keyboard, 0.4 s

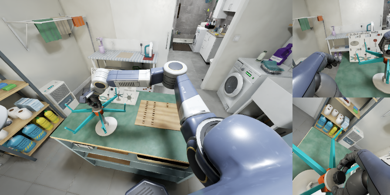R -297 432 387, 0 100 5, -94 -2 34, 38, tips 15 20 124, 24 73 126, 7 73 125, -10 41 66, -22 39 59. L -543 363 159, 43 80 42, 28 32 -90, 96, tips 15 12 123, 21 -106 124, 4 -106 125, -13 -107 122, -28 -104 102. Base. Camera 1532, 0 69 72, 100 0 0

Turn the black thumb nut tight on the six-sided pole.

R> d1 w1 q34
